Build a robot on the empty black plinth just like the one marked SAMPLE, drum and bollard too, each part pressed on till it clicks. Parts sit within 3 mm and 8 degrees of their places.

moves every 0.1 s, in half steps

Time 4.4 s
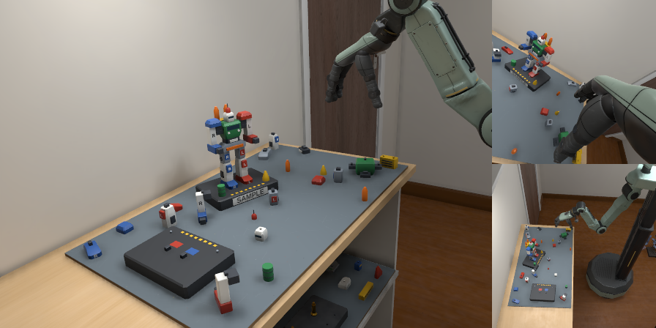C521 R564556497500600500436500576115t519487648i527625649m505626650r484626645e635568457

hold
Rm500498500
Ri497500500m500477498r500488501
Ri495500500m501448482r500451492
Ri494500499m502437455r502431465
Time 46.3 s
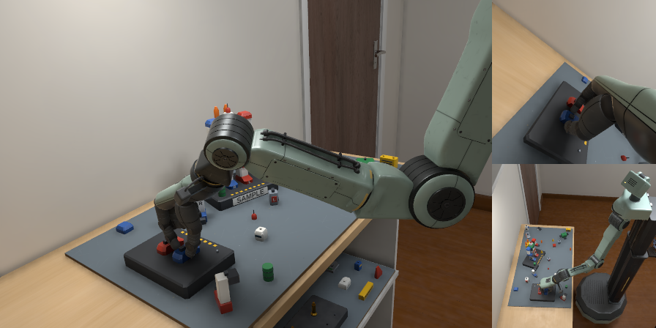C521 R462602415496600503423495564010t520536648i521577650m508554576r487551567e572575397

R503490500t500499500i500502500
R500484500t500496500i500503500m500500502r500498504
R500476500t500495500m500498508r500499506
R500478500m500498509r500499506
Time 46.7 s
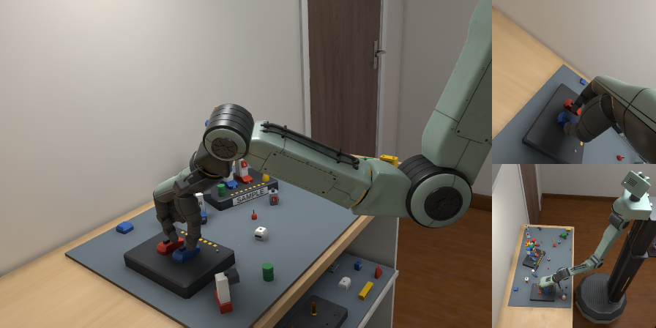C521 R462598414496600503423495564015t519532648i521580650m508553581r487550572e570574397

R500486500i499501500m500499507r500499507
R500492500m499500506r500499506
Rm499500503r500499504
Rm500500503
hold
R500498500t500498500i500502500
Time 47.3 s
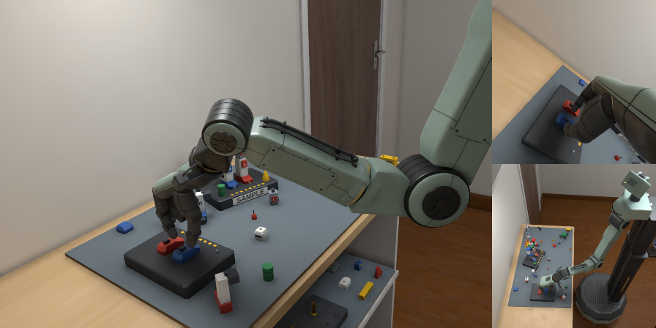C521 R462596414496600503423495564016t519531648i520581650m508552589r487548579e570574397

R499492504500504500500t500494500i499506500
R497486513499512502500t500491500i499509500
R488482532497528503500t500489500i499510500
R483480548496542505500t500489500i500510500
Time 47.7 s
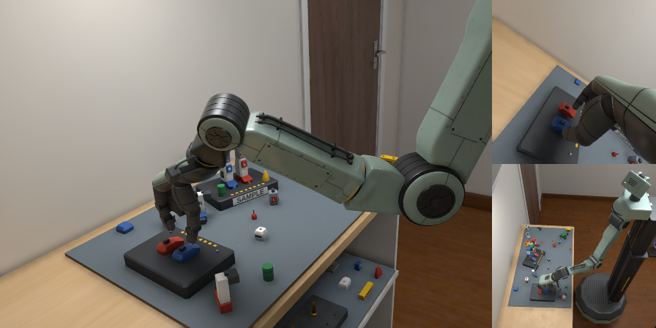C521 R461594417496600502428495569027t519524648i519589650m508552590r487548579e566573398

R482486555495552506500
R482492555495556506500
R483496551496558507500
R484496550498558509500
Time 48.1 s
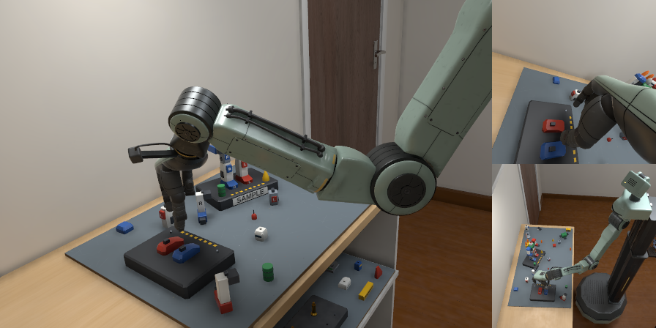C521 R456592430491600500467497594040t519515648i519597650m508552590r487548579e556568399

R483498548499558510500
R484498547501558508500
R484498547501556508500
R483498548502556510500
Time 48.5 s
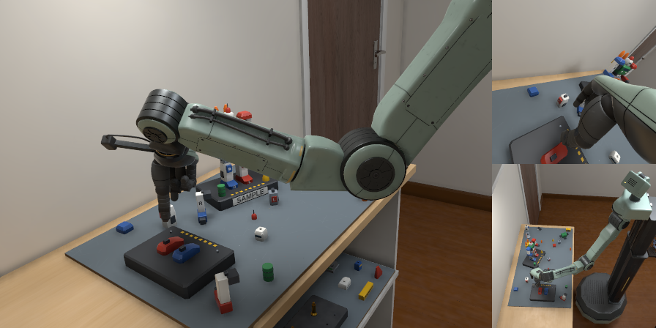C521 R452591441484599505511497599040t519515648i519597650m508552590r487548579e545561401

R483500551504558508500
R481500550504556508500
R481504550503548505500
R483508548503538505500
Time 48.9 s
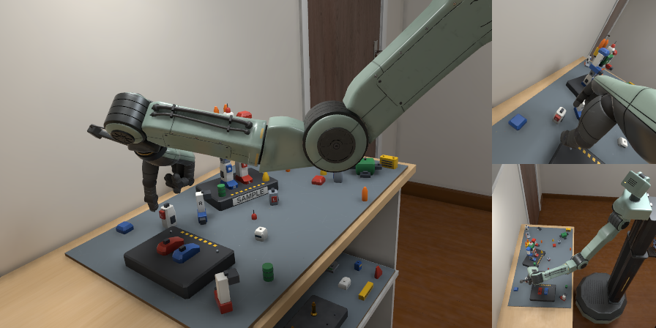C521 R448592452483597514551496586040t519515648i519597650m508552590r487548579e531548406

R486512538502524504500
R492516525502514501500
R497512513
R498506506
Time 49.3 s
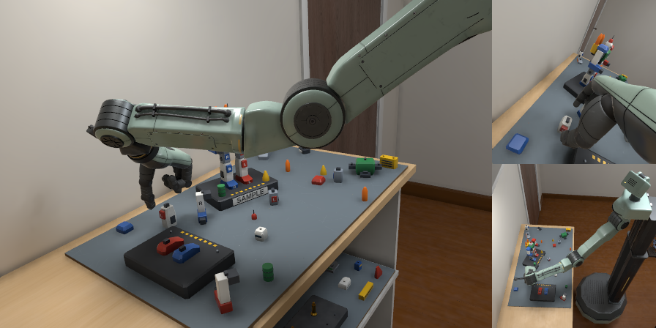C521 R446594458483597518562496579040t519515648i519597650m508552590r487548579e525541409

hold
hold
hold
hold
hold
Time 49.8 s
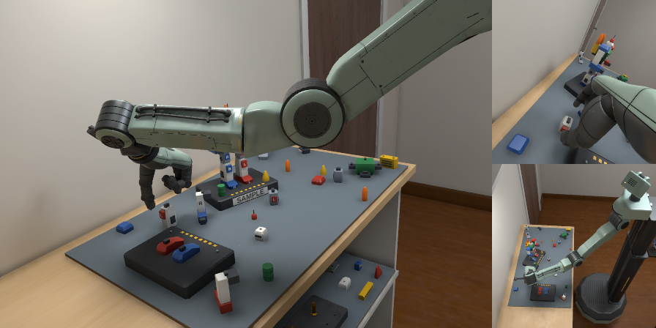C521 R446595459483597518561496579040t519515648i519597650m508552590r487548579e525541409

R500514497t500505500i500496500
R500530497t500506500i500495500
R498538499t500506500i500495500
R498536499t500504500i500495500
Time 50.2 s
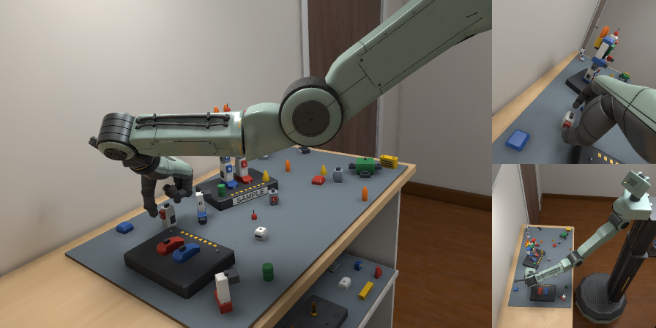C521 R446602459483597518562496579032t519521648i519592650m508552590r487548579e524540409

R500528500499500502500t500503500i500495500
R500516500t500503500i500495500
R502506501t500503500i500495500
R500502500t500503500i500495500
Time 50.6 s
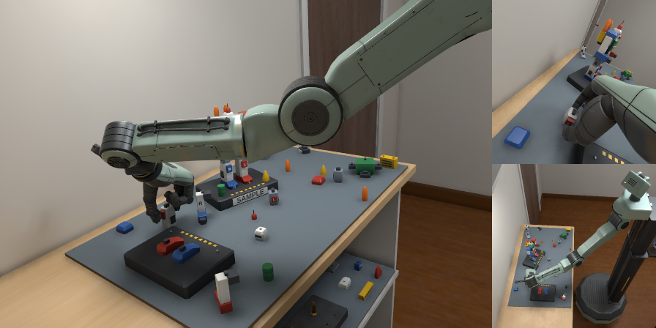C521 R446605458483597517561497579026t519524648i520586650m508552590r487548579e524540409

Rt500504500i500494500
Ri500494500
Rt500504500i501494500
Rt500504500i500501500
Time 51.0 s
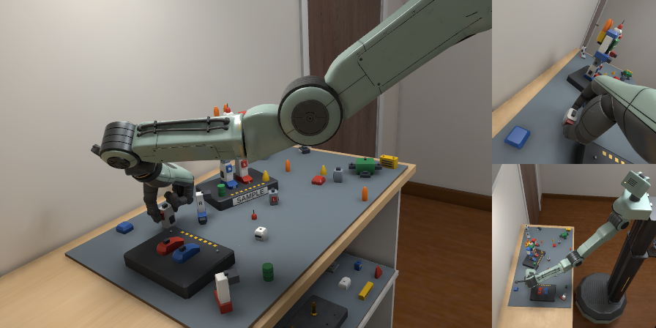C521 R445605458483597517561497579019t519528649i520580650m508552590r487548579e524540409

Rt500499500i500498499
Rt500506499i501490498m500500499r500500499
Rt501514497i502482496m500500496r500500496
R500502500t502521495i503480494
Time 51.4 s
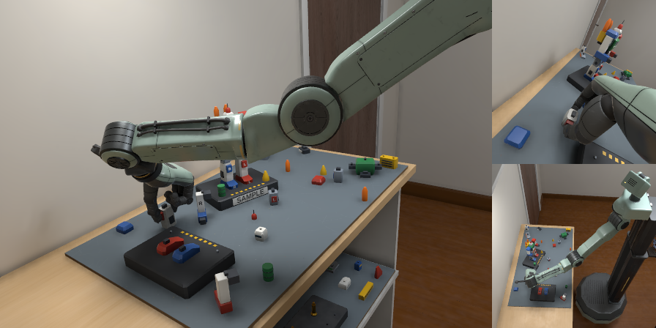C521 R445605458483597517561497579017t519528648i521577650m508552587r487548577e524540409

Rm500500496r500500496
Rt502521495i503480494m500500496r500500497
Rm500500496r500500497
Rm500500496r500501497
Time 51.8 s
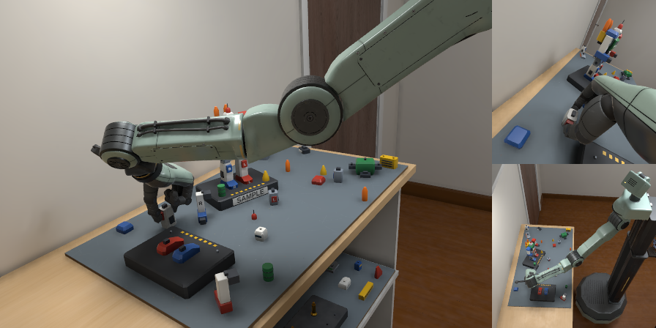C521 R445605458483597517561497579016t519529648i521577650m508552582r487549572e524539409

R500500500
R500492500500498500500m500500496r500501497
R500482500500492500500
R501476498500482500500m500501497r500501498
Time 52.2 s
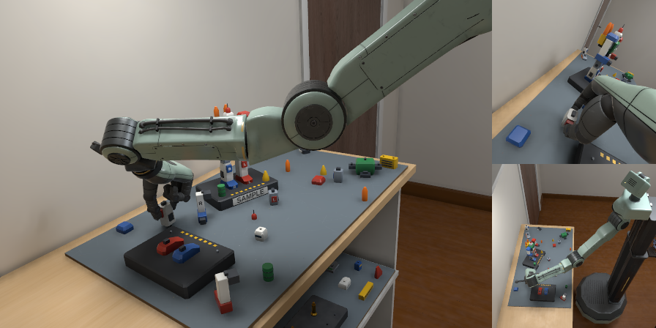C521 R445602458482597516558497582017t519529648i521577650m509552577r487550569e526541409

R504476495500472500500
R504478495500466500500m500501499r500502499
R504478493502460501500
R503478487502454501500
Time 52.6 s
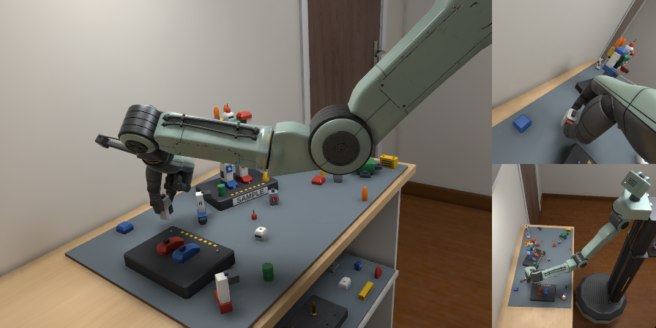C521 R446597456478597511533497594017t519529648i521577650m509554576r487552568e536552408

R504480483500448500500
R504482483499442502500
R504484483499440502500
R504486483499438502500
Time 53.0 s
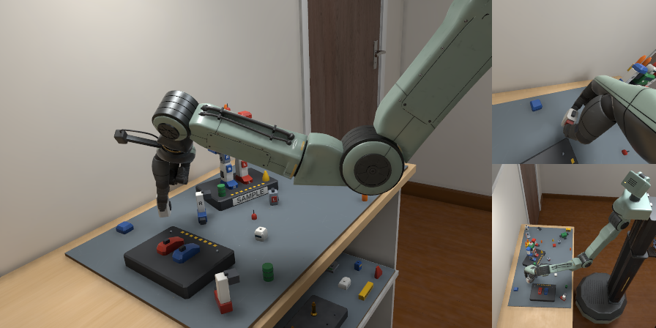C521 R447593452476597500489497599017t519529648i521577650m509554576r487552568e548563407

R504488480499438502500
R504490480499438502500
R503490481499438502500
R503492481499438502500
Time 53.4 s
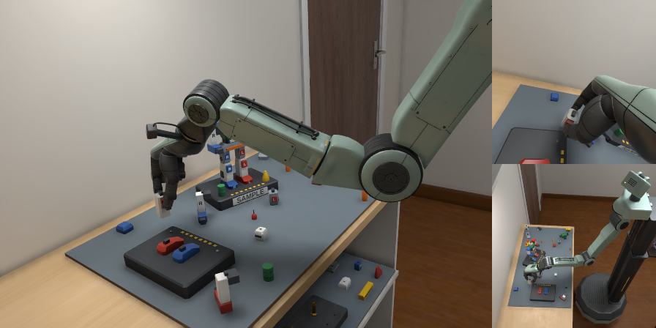C521 R448591447479597488444497583017t519529648i521577650m509554576r487552568e558568410

R501492480499438502500
R501494480499438502500
R501494480498438499500
R501494480498438499500
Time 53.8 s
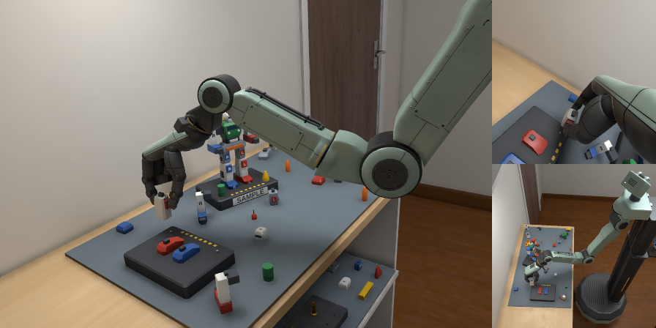C521 R448590442485597481415497553017t519529648i521577650m509554576r487552568e560568414

R500494479497438500500
R501494477497438500500
R501494477498438499500
R499494476497438497500
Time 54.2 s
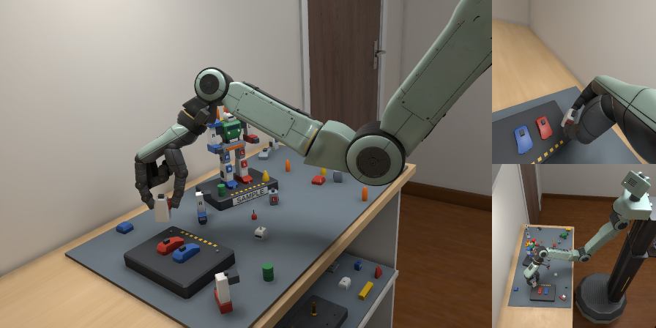C521 R449588437498597477400498502017t519529648i521577650m509554576r487552568e556565420

R499494476497438497500
R501494474498438499500
R502494470498438499500
R502496467497440497500t503521495
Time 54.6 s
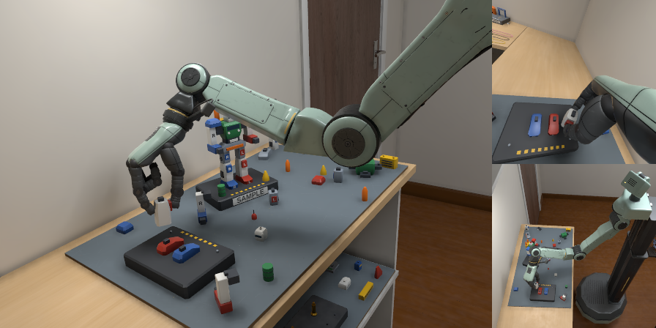C521 R450587431508597478408498461017t519529648i521577650m509554576r487552568e546557425

R502496467498442499500
R503498466498448499500
R503504469500460497500
R502516476500476497500
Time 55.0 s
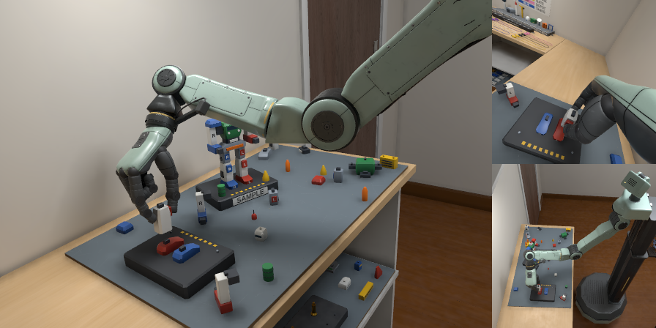C521 R451588424517597483431499427017t520529648i521577650m509554576r487552568e537549426

R503520484500490500500
R501514493500496500500
R501508498
hold
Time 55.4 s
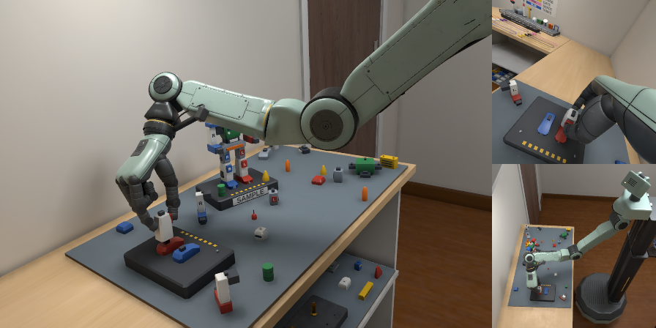C521 R451591422518597483434499425017t520529648i521577650m509554576r487552568e536548426

hold
hold
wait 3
R500500503503500500500
R500502503504500498500
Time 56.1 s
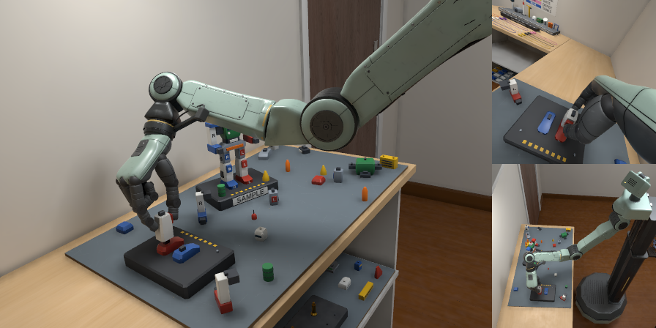C521 R451591423518597485434501425017t520529648i521577650m509554576r487552568e536548426

R502504501504500498500
R500504500
R500504500
R500504500
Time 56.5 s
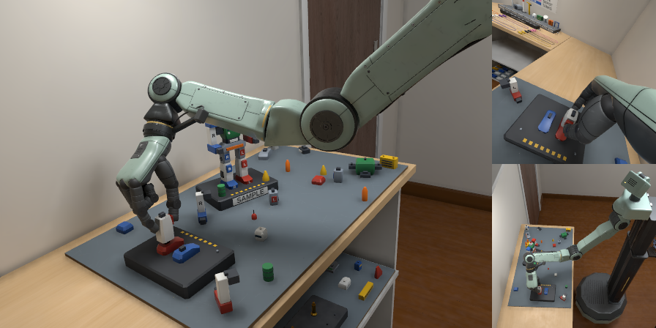C521 R451592423519597486434502425017t520529648i521577650m509554576r487552568e536548425

R500508500
R500512500
R500512500
R500508500
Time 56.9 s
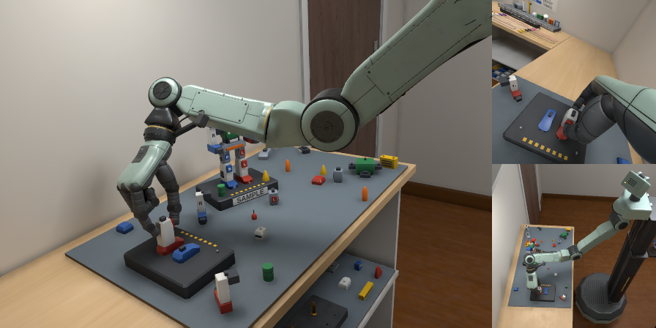C521 R451594423519597486434502425017t520529648i521577650m509554576r487552568e536549425

hold
hold
R500510500t503524494i504478493
R500516500i504477492
R502520501t502525493
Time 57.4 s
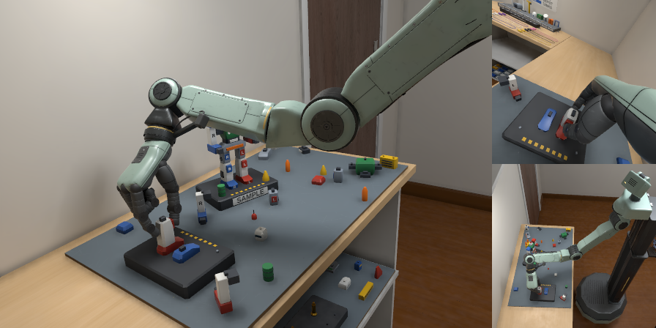C521 R451594423518597486434502425017t521529648i521577650m509554576r487552568e536548425

R501524498
R501524498
R501520498
R501512498
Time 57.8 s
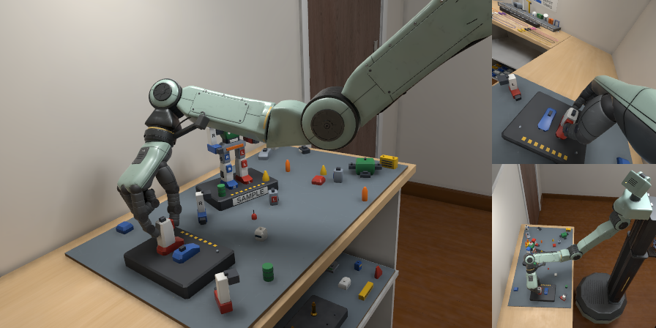C521 R451595423518597486434502425017t521530648i521577650m509554576r487552568e536548425

R501504498
R501498498
R503494500
R503492500
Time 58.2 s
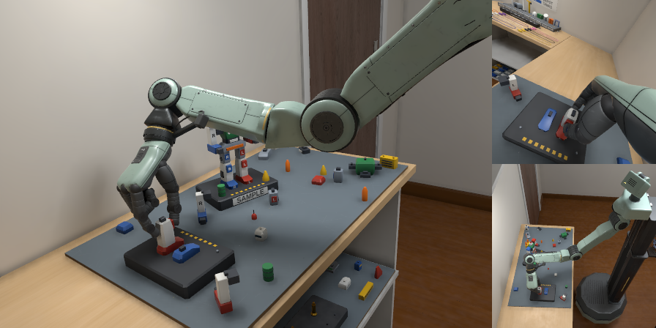C521 R451594423519597486434502425017t520530648i521577650m509554576r487552568e537549425

hold
R500494500t502524494i504475492
hold
Rt502518496i503481494
R500494500t501506499i501493498
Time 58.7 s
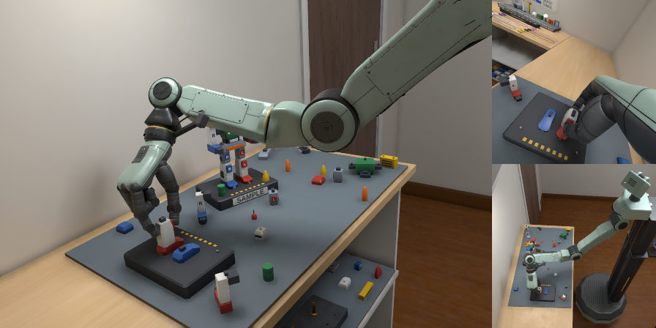C521 R451594423519597486434502425017t520530648i520578650m509554576r487552568e537549425

R500492500t500499500i500500499
Ri500501500
R502492501
R502488501t500500499i500501500
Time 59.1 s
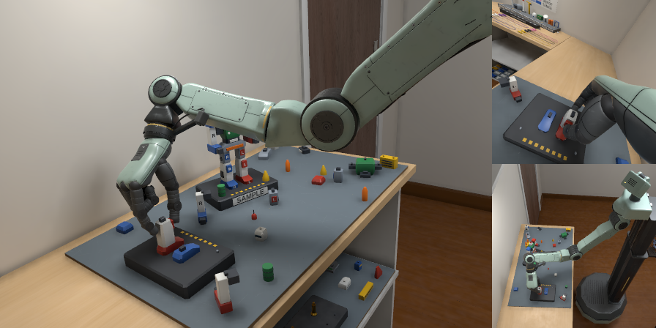C521 R451593423519597486434502425020t520528649i520580651m509554576r487552568e536549425

R503478503t500497500i500502500
R518458516502504501500t500493500i499508500m500499504r500498503
R540446534503510503500t500491500i499511499m500499508r500499506
R563458556505516504500t500490500i499512499m500498509r500499506
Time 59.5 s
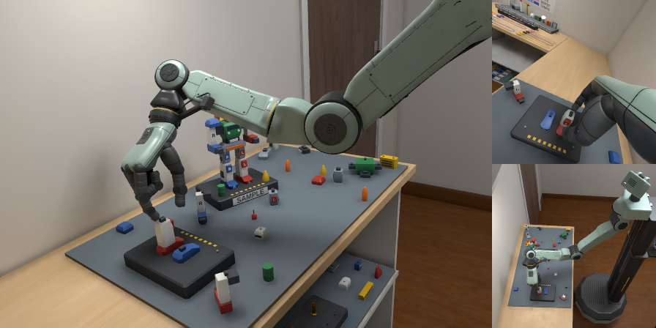C521 R455584427516598487431502428029t519521648i520587650m509552581r487550571e540551426

R578480572506520505500t500491500i500510500m499500507r500499506
R584496577506522505500t500495500m499501505r500498505
R584504577506524505500t500499500r500498504
R584508577508526506500t500501500m500500502r500499503
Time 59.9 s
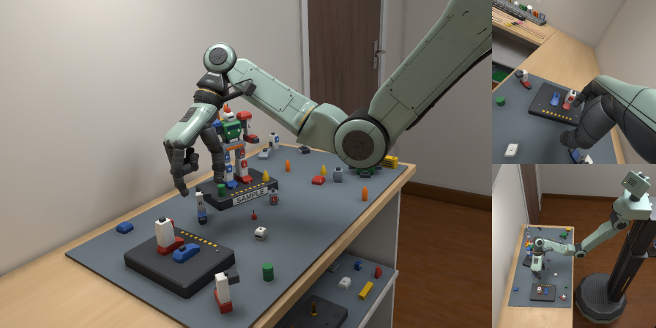C521 R470581441510599489421501439042t519514648i519597650m508553588r487549578e555561430

R583510576510528506500
R583510576512530505500
R581510574512530505500
R583510573513532503500
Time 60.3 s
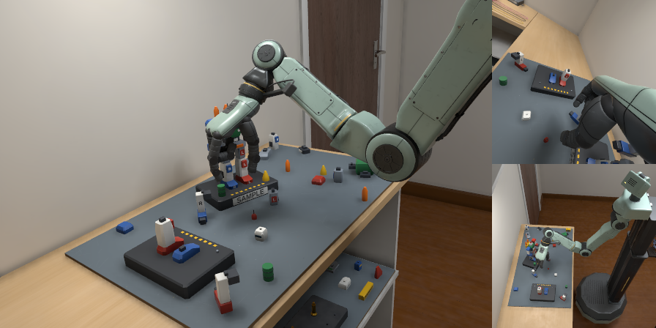C521 R490583460501600496408499461041t519515648i520597650m508552589r487548580e571569429

R581508571513532503500
R581506571513532503500
R581506574513532500500
R580506576513530500500
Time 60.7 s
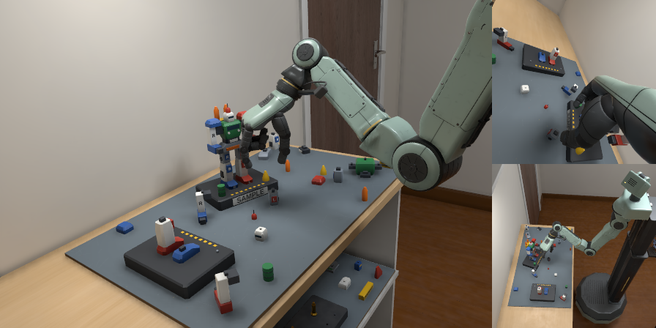C521 R505584475498600504402499481041t519515648i520597650m508552589r487548580e583573426

R576504578513530500500
R568504581514532499500
R555504586515534497500
R530506594517534499500
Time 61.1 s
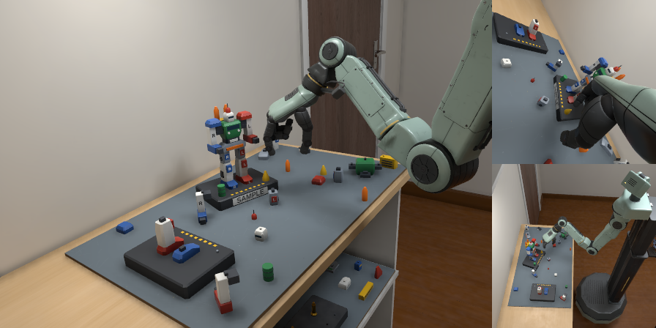C521 R522585496500599515400499509041t519515648i520597650m508552589r487548580e589575426

R504508600518534497500
R484510602518534494500
R473512603518534494500
R474512604517532496500
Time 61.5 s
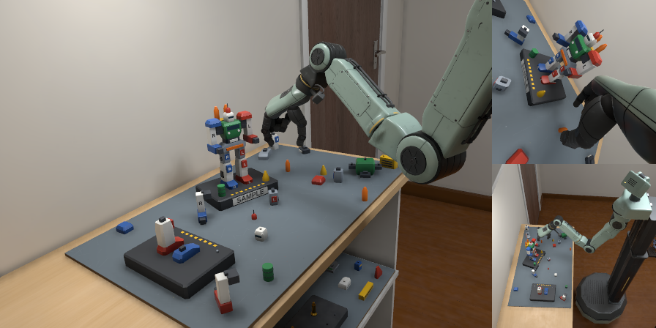C521 R521587519508596526406499534041t519515648i520597650m508552589r487548580e584572433

R480510607517530496500
R488508610515530495500
R493506610515528495500
R495508611514526496500
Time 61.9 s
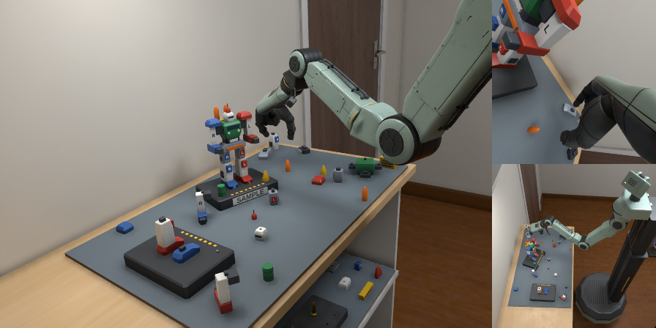C521 R518588540517593531414499552041t519515648i520597650m508552589r487548580e577565443

R498510611512524495500
R498512604510520495500
R498514595508516496500
R498514585508512496500
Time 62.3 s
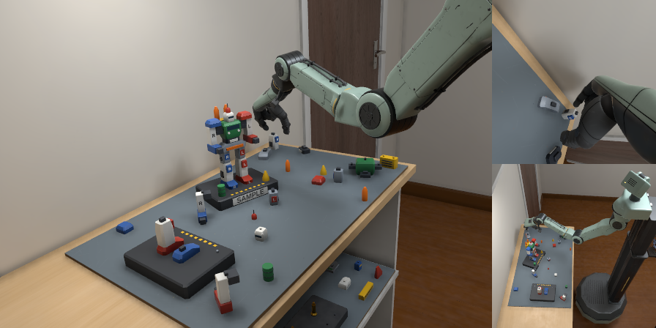C521 R518591566527590533425498567041t519515648i520597650m508552589r487548580e570554457

R499516575507508498500
R498516567507506498500
R499514554506504500500
R499512541503504500500
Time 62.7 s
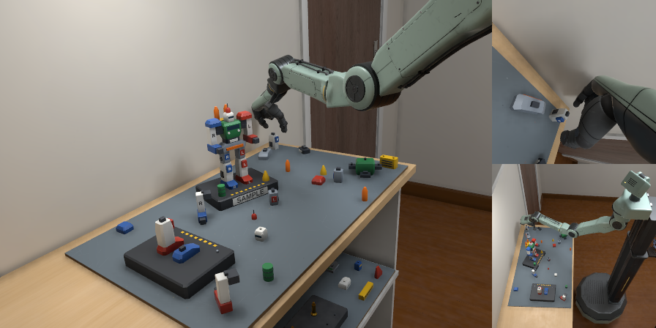C521 R518594581531589534429497571041t519515648i520597650m508552589r487548580e566542467

R498510524
R498504512503500500500
hold
R500500500
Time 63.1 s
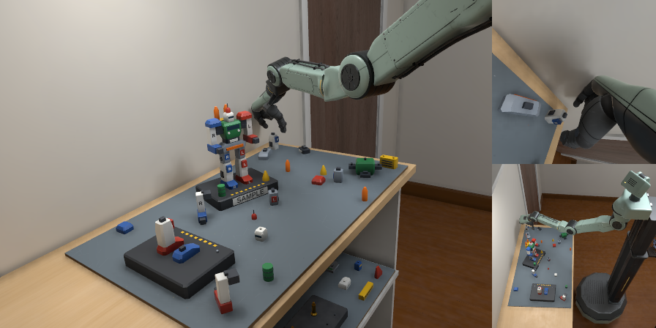C521 R517595584531588535430497571041t519515648i520597650m508552589r487548580e565537470

hold
hold
hold
R497514500t500504500i500497500
R497528500t500505500i500495500
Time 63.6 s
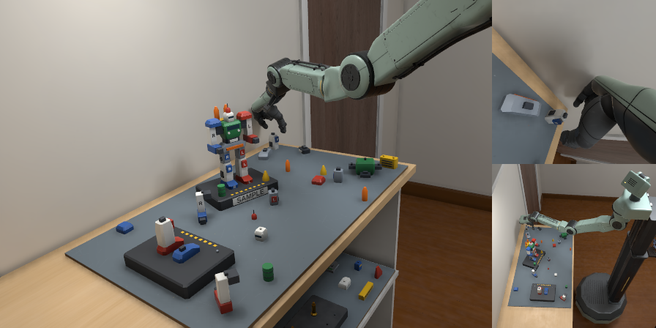C521 R517596584531588535430496571041t519515648i520597650m508552589r487548580e565537471

R497536500t500505500i500495500
R499536502t500504500i500495500
R500528500t500504500i500495500
R501518498i500494500
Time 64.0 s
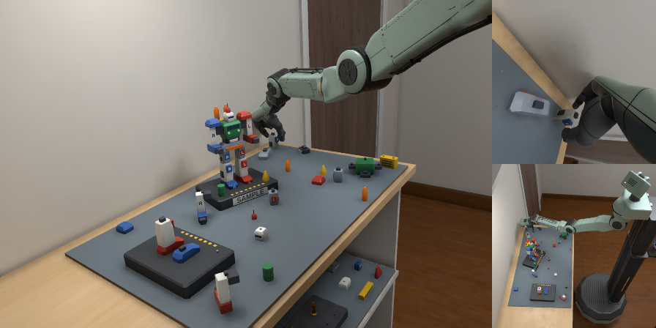C521 R517604584531588535430497571030t519521648i520590650m508552589r487548580e564535472

Rt500503500i500494500
Rt500503500i500494500
Rt500504500i500494500
Rt500504500i500494500
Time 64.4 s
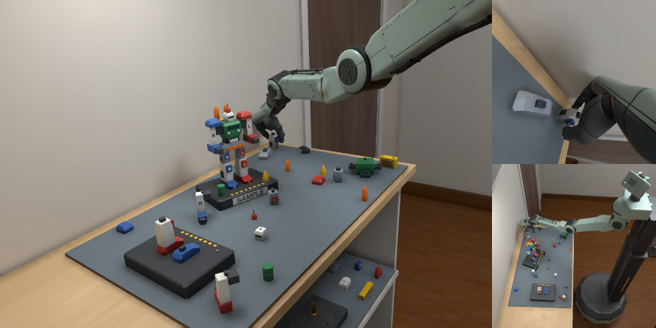C521 R517605584531588535430496571023t519525648i520583650m508552589r487548580e564535472

Rt500504500i500498500
Rt500504500
Rt500504500
Rt500502500i501495499
